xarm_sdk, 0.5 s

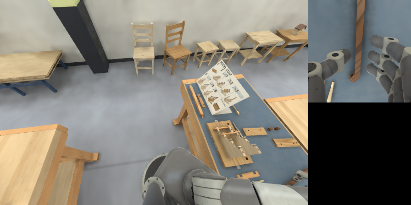R 480 -537 73, 0 1 -100, -47 -88 -1, 30, tips 0 -28 176, 30 26 178, 0 26 178, -30 25 178. Base. Camera -5 199 868, 42 33 -84, 62 -78 0
arm.set_servo_cartesian([480.4, -537.0, 72.8, -179.7, 0.1, -28.1])
arm.set_gripper_position(168)
arm.move_thumb(0.0, -27.9, 175.6)
arm.move_index(30.3, 25.7, 178.2)
arm.move_middle(0.0, 25.5, 178.1)
arm.move_ring(-30.3, 25.5, 178.1)
base.move(0.0, 0.0, 0.0)

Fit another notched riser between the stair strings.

arm.set_servo_cartesian([481.0, -538.4, 42.6, -180.4, -0.1, -28.1])
arm.set_gripper_position(169)
arm.move_thumb(0.0, -28.0, 175.5)
arm.move_index(30.3, 25.8, 178.1)
arm.move_middle(0.0, 25.2, 178.0)
arm.move_ring(-30.3, 25.9, 178.0)
base.move(0.2, 0.0, 0.0)
